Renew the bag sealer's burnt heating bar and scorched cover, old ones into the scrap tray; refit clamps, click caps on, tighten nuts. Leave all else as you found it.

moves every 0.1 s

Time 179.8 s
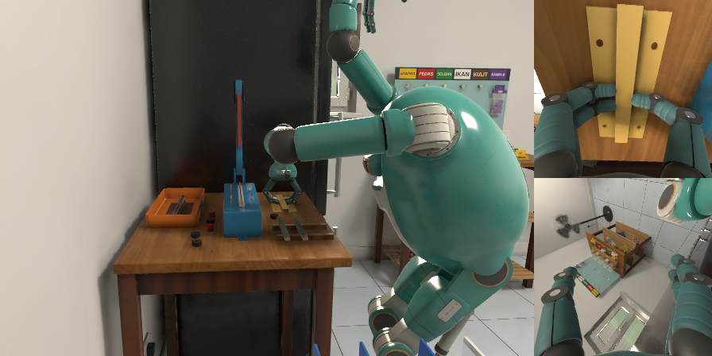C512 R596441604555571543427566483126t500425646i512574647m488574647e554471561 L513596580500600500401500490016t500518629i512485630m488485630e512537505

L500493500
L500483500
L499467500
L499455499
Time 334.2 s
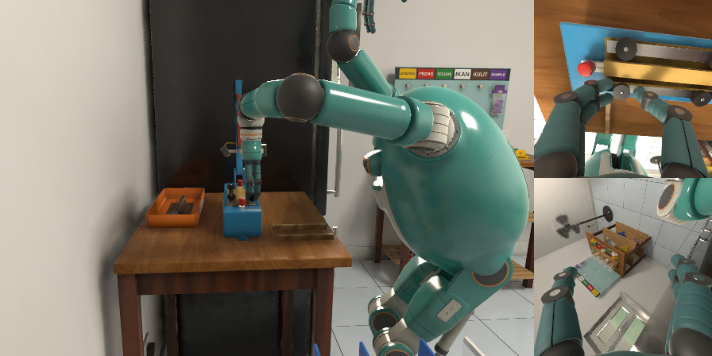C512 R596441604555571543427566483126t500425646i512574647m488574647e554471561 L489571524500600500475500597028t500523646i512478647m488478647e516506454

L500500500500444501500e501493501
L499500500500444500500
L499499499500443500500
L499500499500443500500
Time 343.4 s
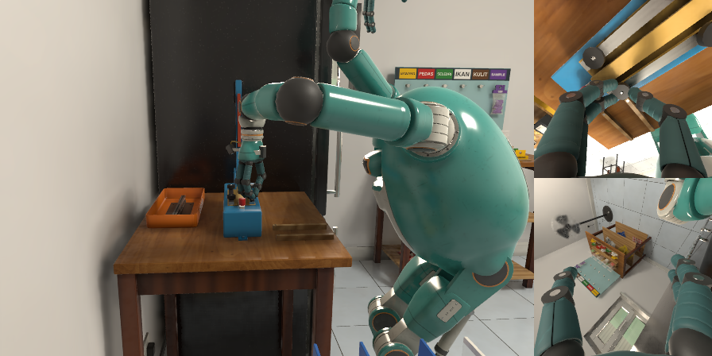C512 R596441604555572543427566483126t500425646i512574647m488574647e554471561 L490571524500600499564501577014t500516645i512485646m488485646e516508454

L500499499500559499500t500483493i500513496m500511496
L500500499500559499500t500481491i500515494m500513495
L499500499500559499500t500479490i500516493m500515494e500502499
L499500499501560500500
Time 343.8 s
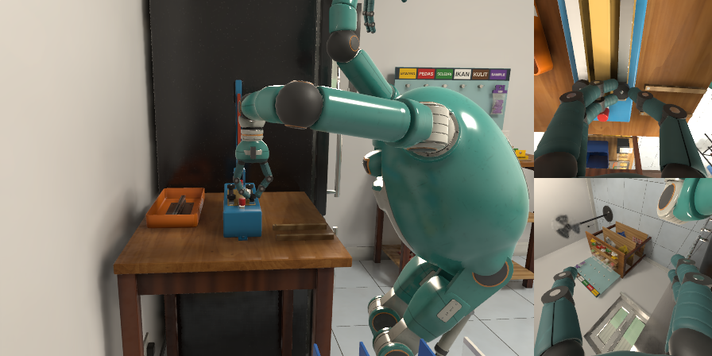C512 R596441604555571543427566483126t500425646i512574647m488574647e554471561 L490571523500600499599500512013t500516645i512485646m488486645e516509454

L499500500501559500500t500481491i500514494m500512495
L499500500500559500500t500479490i500515494m500514495
L499500500500560500500
L499500500500557500500e500500500
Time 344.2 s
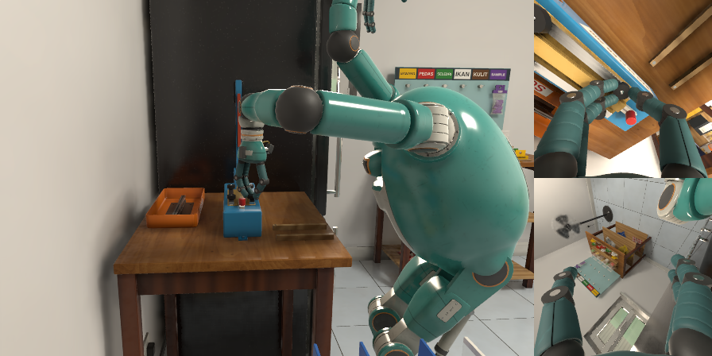C512 R596441604555571543427566483126t500425646i512574647m488574647e554471561 L490571523500600500565500424013t500516645i512485646m488487646e516512453

L499500500500538500500
L500500501500515500500
Lm500511495
Lt500480491
Lt500484493i500512495m500509496
L500499501t500494498i500505499m500503499
Lt500501500i500499500m500499500
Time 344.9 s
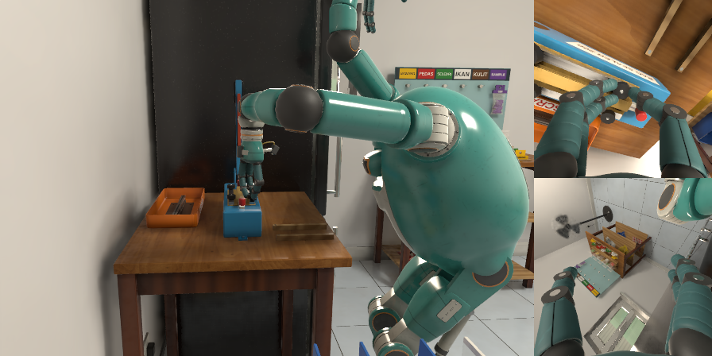C512 R596441604555571543427566483126t500425646i512574647m488574647e554471561 L489571523499600500546500411014t500517645i512484646m488487646e516511453

Lt500502500i500498500m500498500
Lt500503500i500497500m500497500
Lt500503500i500496500m500496500
Lt500505500i500496500m500493501
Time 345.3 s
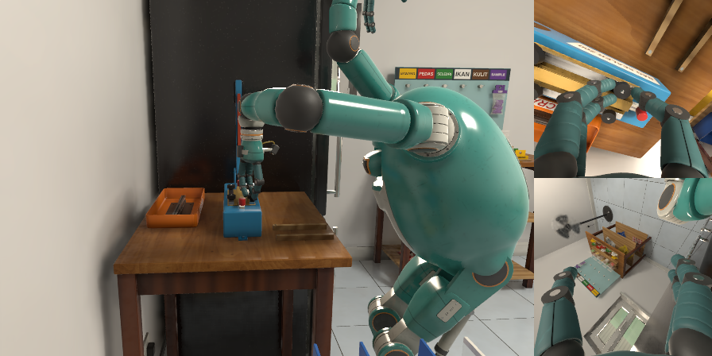C512 R596441604555571543427566483126t500425646i512574647m488574647e554471561 L489571523499600500546500411021t500520645i512481646m488483646e516511453

L500499500i500496500m500492501
L500490500500495500500t500502500m500495501
L501477500500488500500t500501500i500498500
L513468504500474500500t500509500i500490500m500491500
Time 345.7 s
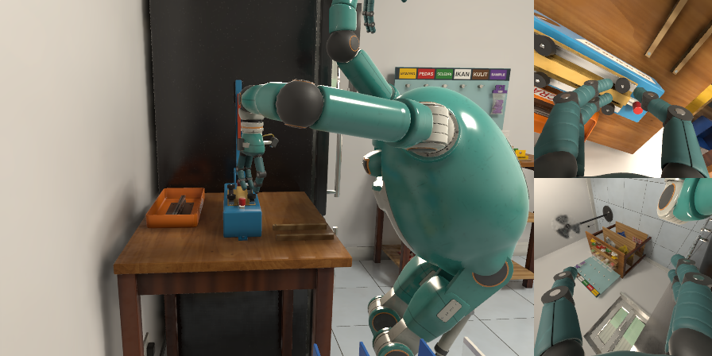C512 R596441604555571543427566483126t500425646i512574647m488574647e554471561 L490564523499600500557501418029t500524645i512478646m488477647e516509453

L530466509500460500500t500511500i500489500m500490500
L542468513500454500500
L546472514500454500500m500495500e505474506
L540478512500460499500
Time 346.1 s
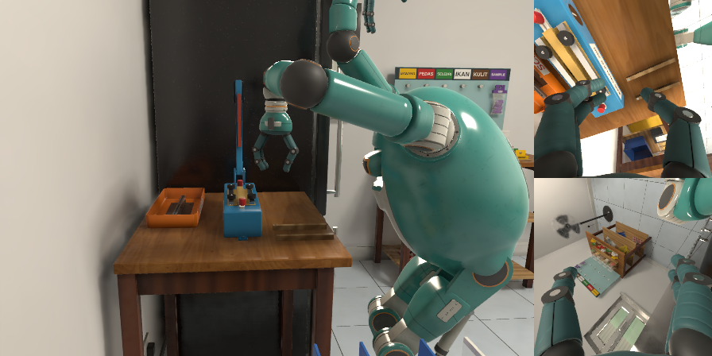C512 R596441604555571543427566483126t500425646i512574647m488574647e554471561 L508551529499600500595501469049t500534645i512467646m488468647e518500454

L530483509500470499500
L518490505500482499500
L507496502
L501500501500498500500
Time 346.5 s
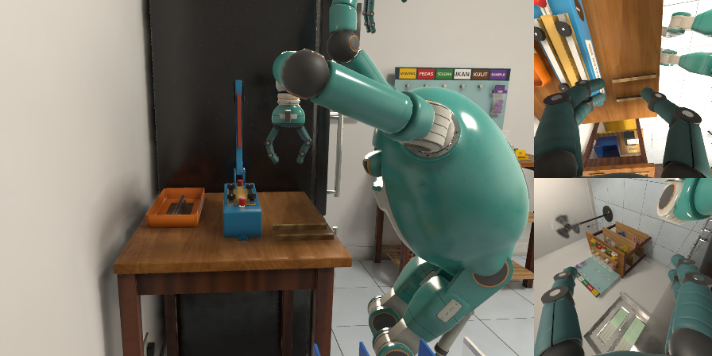C512 R596441604555571543427566483126t500425646i512574647m488574647e554471561 L514548531500600500600500491050t500534645i512467646m488467647e519495456

L500500500
hold
hold
hold
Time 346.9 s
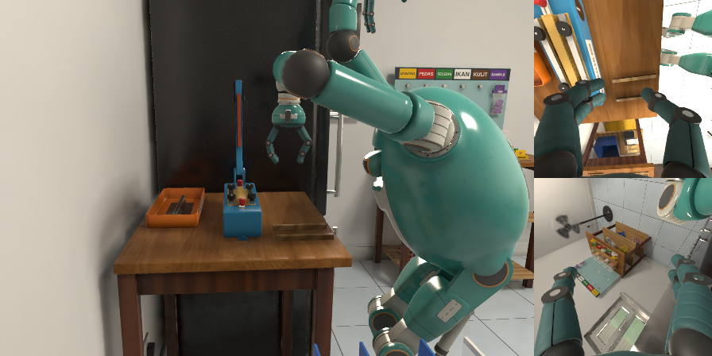C512 R596441604555571543427566483126t500425646i512574647m488574647e554471561 L514548531499600500600501491050t500534645i512467646m488467647e519495456

hold
hold
hold
hold
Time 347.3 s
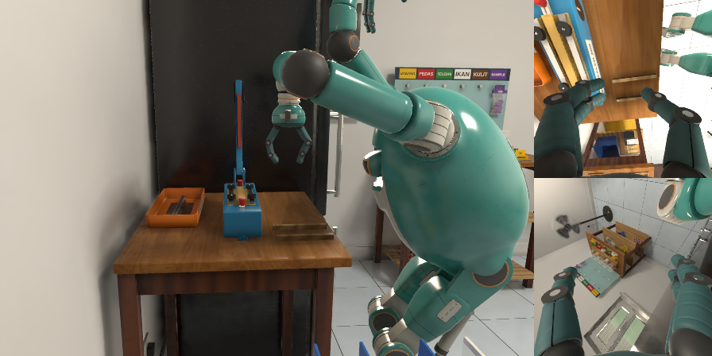C512 R596441604555572543427566483126t500425646i512574647m488574647e554471561 L514548531499600500600501491050t500534645i512467646m488467647e519495456

done
